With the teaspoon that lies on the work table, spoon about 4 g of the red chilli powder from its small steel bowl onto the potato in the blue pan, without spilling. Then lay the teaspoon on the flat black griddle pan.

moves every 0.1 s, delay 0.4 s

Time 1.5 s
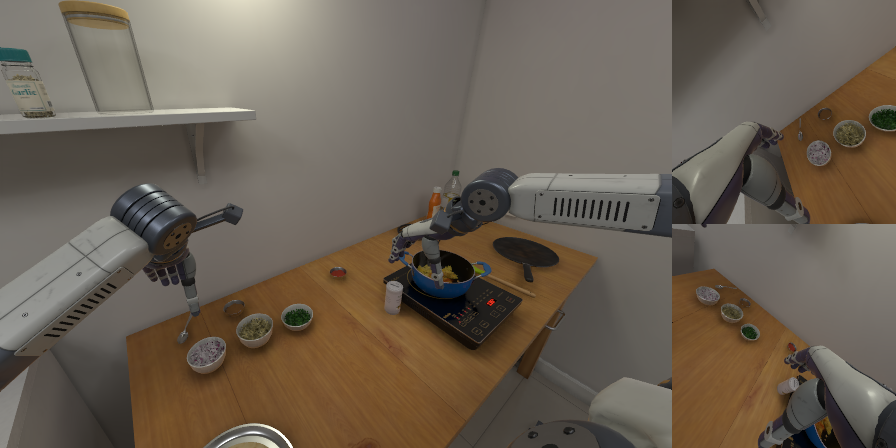C526 R542585370500600500439500579096t515488623i521606624m504606625r487607622l472604602e613524293 L429586354500600500561500421096t515512623i521394624m504394625r487393622l472396602e403567267 E462526

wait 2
Ri501500500r500489501l500498501
Ri502500500m501500500r500458494l502476507
Rm502500500r502436467l506446496
Rm502500500r503448447l507438468
Ri501500500r502476456l504462454
Rl502488463
Rl500500484
Rr500501495l501500494
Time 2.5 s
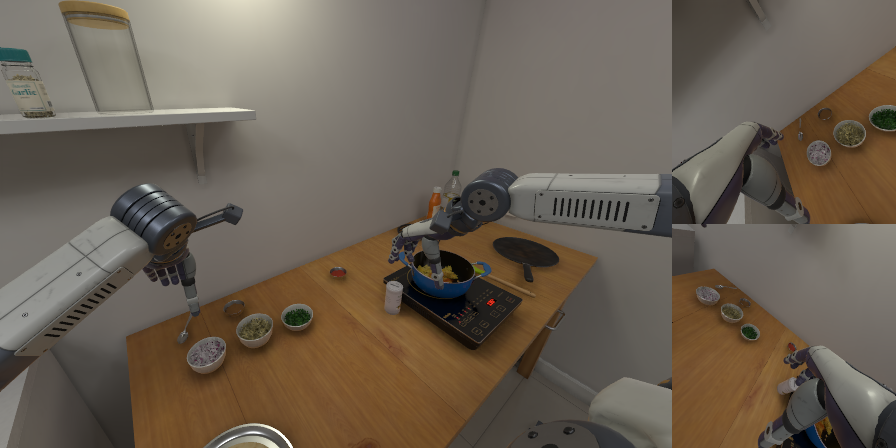C526 R542585370500600500439500579096t515488623i523605624m505606625r488551604l476564606e613524293 L429586354500600500561500421096t515512623i521394624m504394625r487393622l472396602e403567267 E462526

Rr500501496l501500498 B500499502
B500498508
B500496517
B500494526
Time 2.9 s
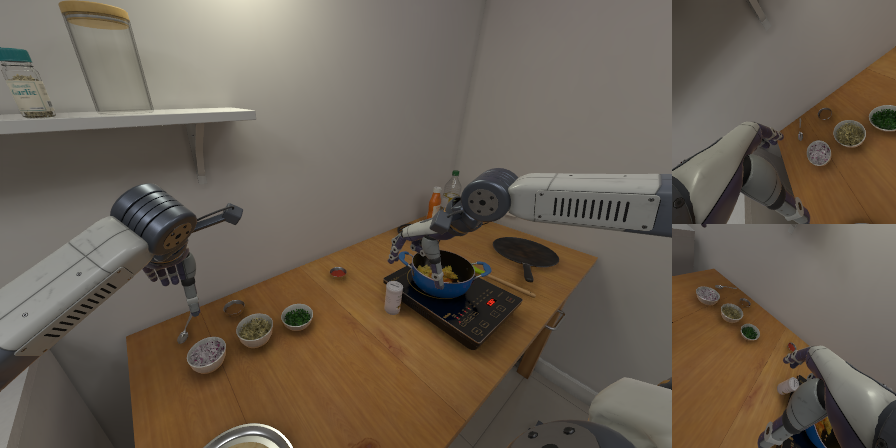C526 R542585370500600500439500579096t515488623i524605624m506606625r490540570l478538562e613524293 L429586354500600500561500421096t515512623i521394624m504394625r487393622l472396602e403567267 E462526

B500492535
B499489543
B499487549
B499485556
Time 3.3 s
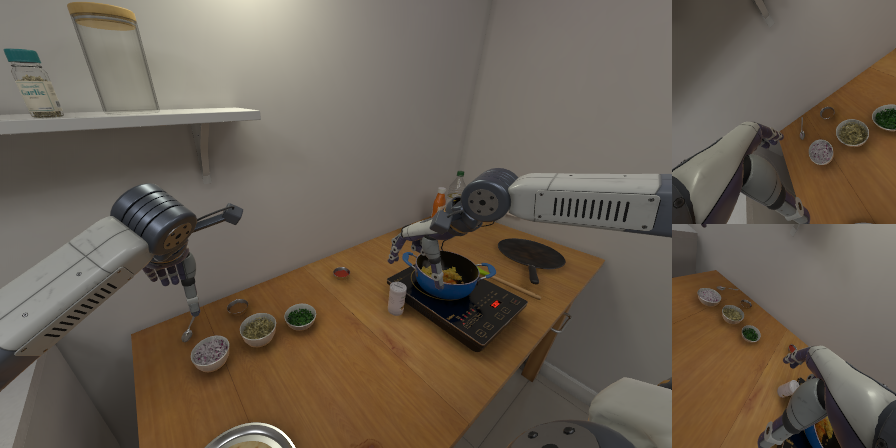C526 R540585371500600500437500578096t515488623i524605624m506606625r490540567l479539560e611524296 L427586353500600500563500422096t515512623i521394624m504394625r487393622l472396602e403567265 E462526

B497484562
B496482568
B495481572
B494480576
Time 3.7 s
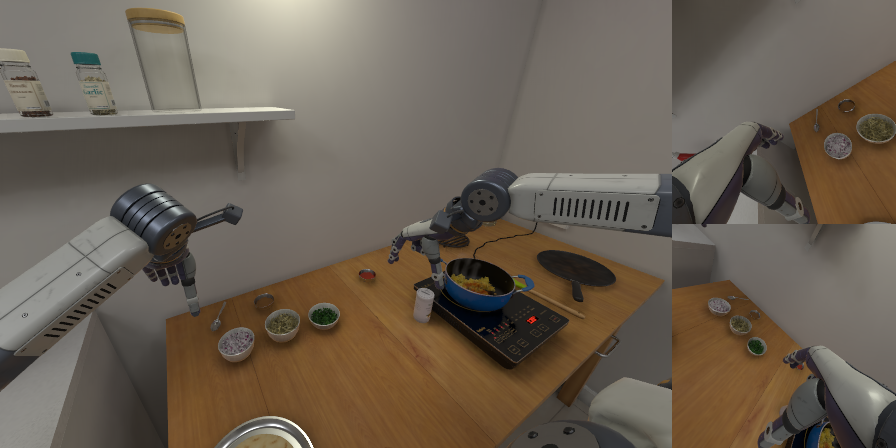C526 R535583370500600500436500577096t515488623i524605624m506606625r490540567l479539560e608522298 L423584349500600500564500423096t515512623i521394624m504394625r487393622l472396602e400565260 E462526

B493479579
B490479583
B489479584
B488479584
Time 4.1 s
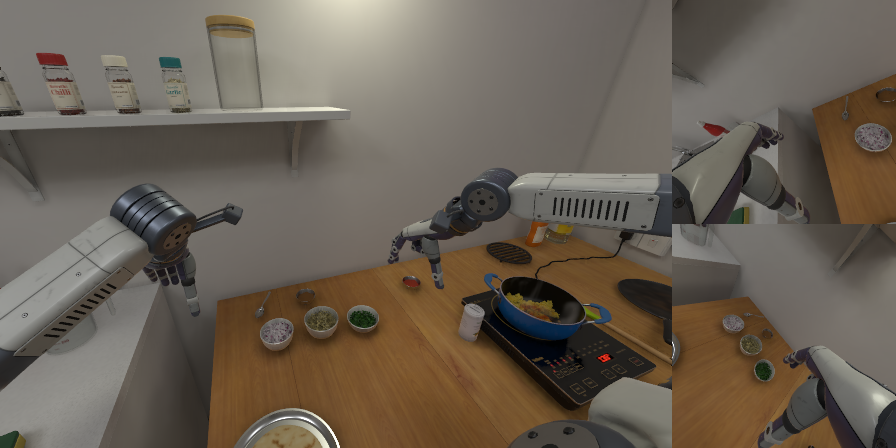C526 R533583371500600500435500576096t515488623i524605624m506606625r490540567l479539560e607522300 L421584348500600500565500424096t515512623i521394624m504394625r487393622l472396602e400565258 E462526

B486481583
B486482582
B486483579
B485486574
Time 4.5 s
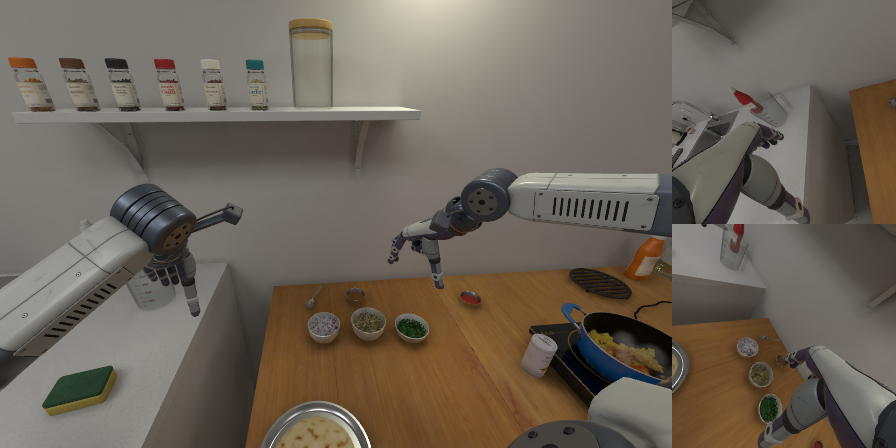C526 R537582372500600500433500575096t515488623i524605624m506606625r490540567l479539560e612520303 L425582348500600500566500425096t515512623i521394624m504394625r487393622l472396602e406564256 E462526

B486488571
B487489567
B487491560
B488492553
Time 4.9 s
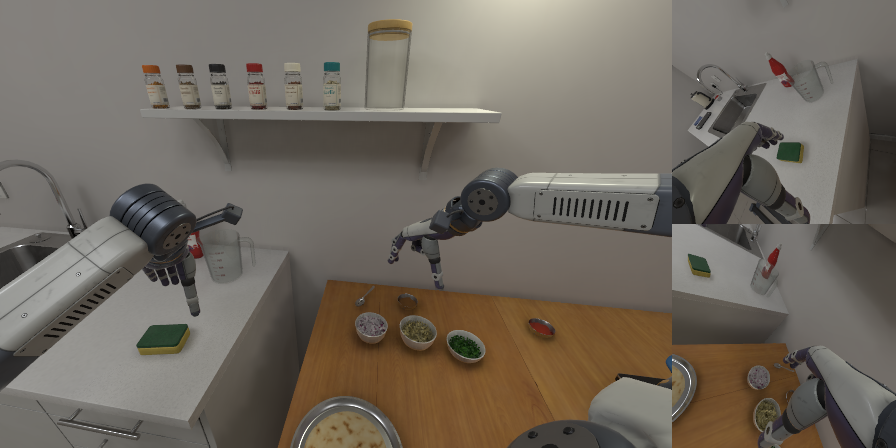C527 R531587370500600500435500576096t515488623i524605624m506606625r490540567l479539560e605525298 L419587347500600500565500424096t515512623i521394624m504394625r487393622l472396602e397568256 E462526

B490494547
B491496539
B493497531
B495497523
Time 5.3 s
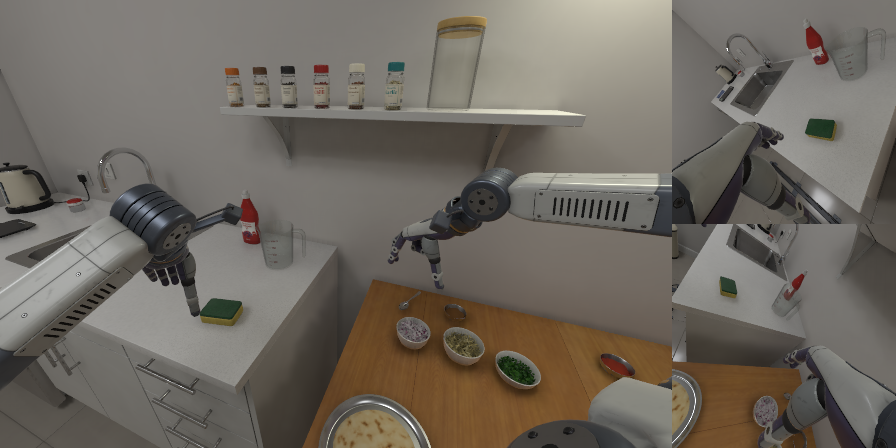C526 R535584370500600500436500577096t515488623i524605624m506606625r490540567l479539560e608522297 L423585348500600500564500423096t515512623i521394624m504394625r487393622l472396602e401566259 E462526

B497498514
hold
hold
hold
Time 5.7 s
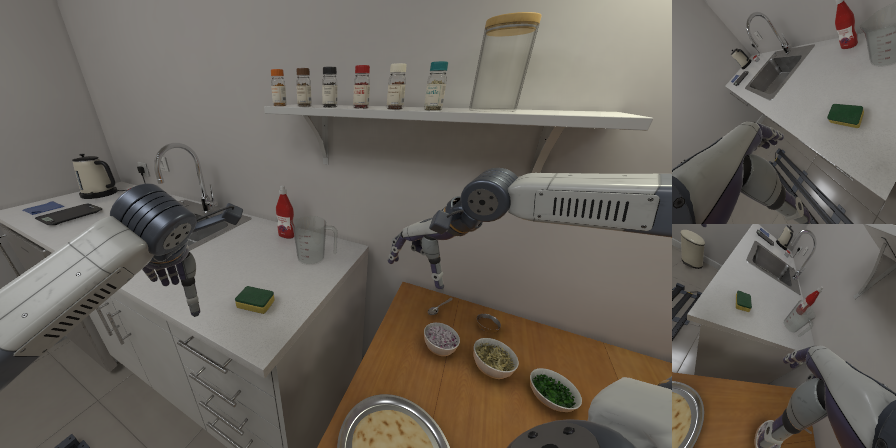C526 R538582372500600500437500578096t515488623i524605624m506606625r490540567l479539560e610520297 L425583353500600500563500422096t515512623i521394624m504394625r487393622l472396602e401564265 E462526

hold
hold
R500504500e500504500 L500504500e500504500
R500511500e500511500 L500511500e500511500
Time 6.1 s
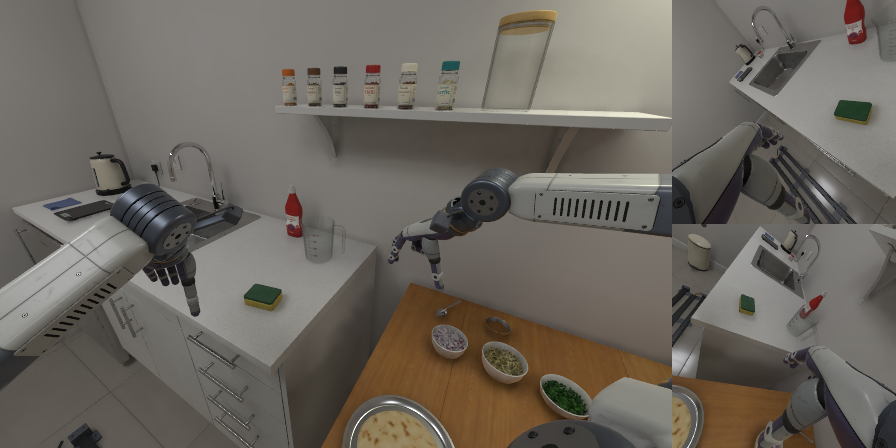C526 R540582372500600500438500579096t515488623i524605624m506606625r490540567l479539560e611520294 L428583354500600500561500421096t515512623i521394624m504394625r487393622l472396602e402564268 E462526

R500519500e500518500 L500519500e500518500
R500524500e500521500 L500524500e500523500
R500527500e500522501 L500527500e500525499
R500524500e500521501 L500524500e500523500
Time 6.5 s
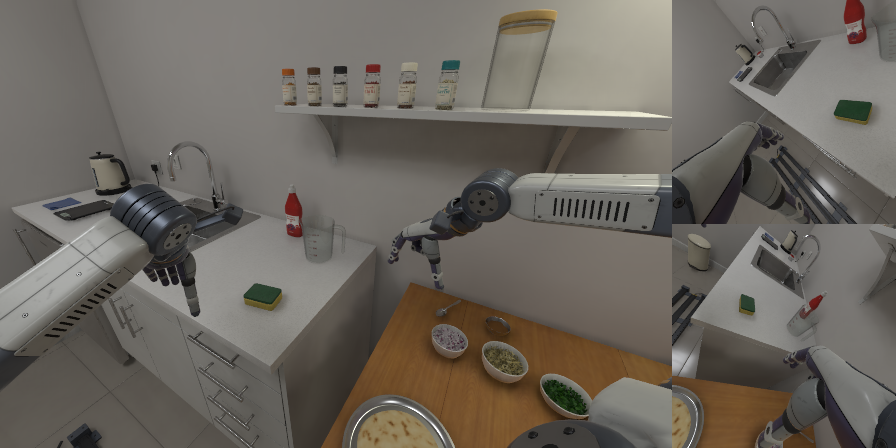C526 R540584372500600500438500579096t515488623i524605624m506606625r490540567l479539560e612522294 L428584354500600500561500421096t515512623i521394624m504394625r487393622l472396602e402565268 E462526

R500521500e500521501 L500522500e500521500
R500518500e500520500 L500518500e500519500
R500518500e500519500 L500518500e500518500
R500519500e500519500 L500518500e500519500
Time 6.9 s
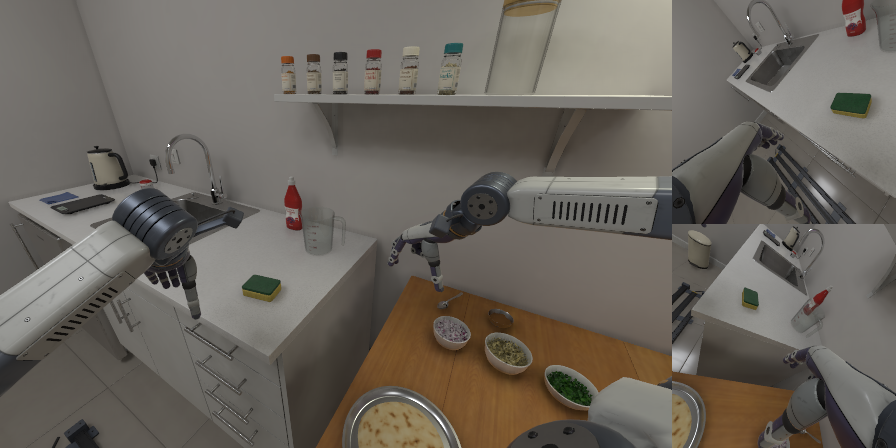C527 R545590367500600500439500579096t515488623i524605624m506606625r490540567l479539560e616527290 L432591350500600500561500421096t515512623i521394624m504394625r487393622l472396602e406571263 E462526

R500520500e500519500 L500520500e500519500
R500518500e500519500 L500519500e500519500
R500518500e500519500 L500518500e500518500
R500515500e500519499 L500515500e500517501
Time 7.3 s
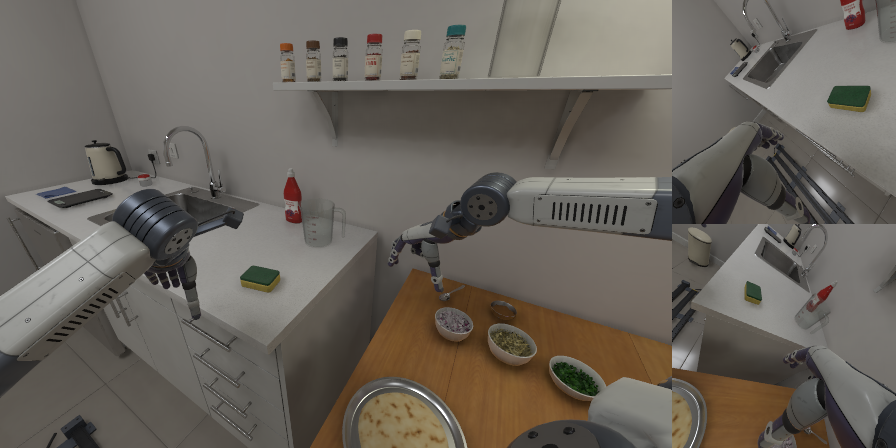C526 R542588368500600500438500579096t515488623i524605624m506606625r490540567l479539560e613525291 L429589350500600500562500421096t515512623i521394624m504394625r487393622l472396602e403569264 E462526

R500510500e499516499 L500510500e501513501
hold
hold
hold
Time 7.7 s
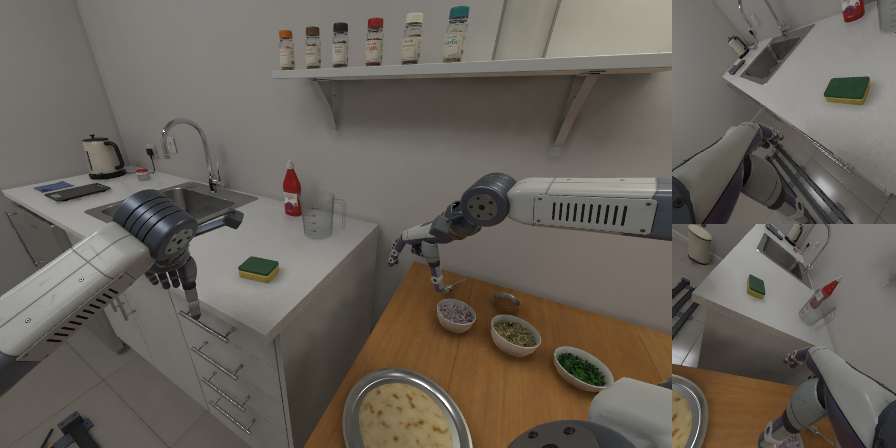C526 R542590370500600500438500579096t515488623i524605624m506606625r490540567l479539560e613527293 L429590353500600500561500421096t515512623i521394624m504394625r487393622l472396602e403571266 E462526

hold
hold
E493502
E470508
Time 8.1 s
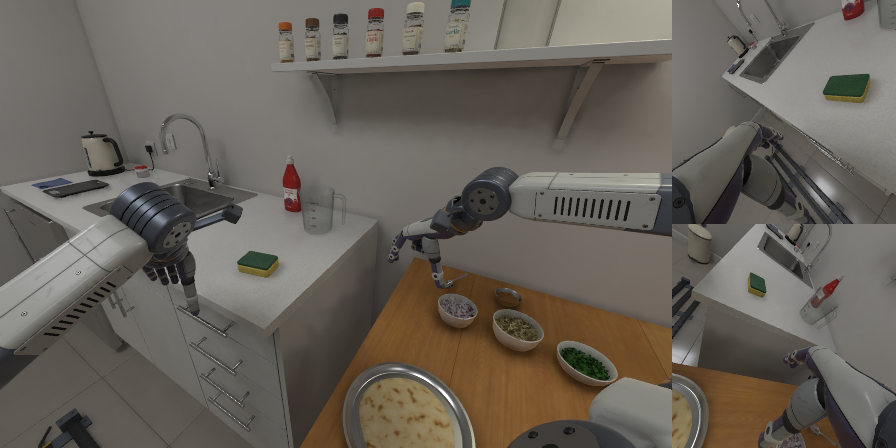C525 R537587370500600500438500579096t515488623i524605624m506606625r490540567l479539560e609526292 L425588353500600500561500421096t515512623i521394624m504394625r487393622l472396602e399569266 E462526

E440517
E416524
E412525
E431520
hold
